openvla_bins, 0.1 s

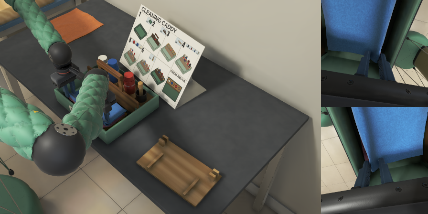R -224 50 1415, 1 69 72, 70 -52 49, 20. L -385 -62 1523, 0 69 73, -70 52 -49, 20. Base. Camera 1929, 0 -69 -72

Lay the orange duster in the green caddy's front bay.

128 122 122 128 128 128 47 128 122 122 128 128 128 47 128 128 128
